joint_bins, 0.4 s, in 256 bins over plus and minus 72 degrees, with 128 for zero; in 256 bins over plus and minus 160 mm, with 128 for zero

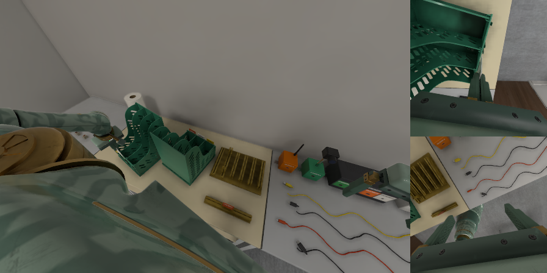R joints 92 53 -89 114 -125 111 -155, 407 -234 386, 0 0 -100, 0 -100 0, 110. L joints 92 110 -129 98 81 -60 -73, 161 664 186, 0 26 -97, -100 2 0, 1. Torso joints 505. Base. Head 36 48. Camera 87 47 741, 54 39 -74, 59 -81 0

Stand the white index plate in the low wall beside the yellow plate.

128 128 128 128 128 128 128 255 128 126 126 126 128 131 127 0 128 128 128 128 128 128
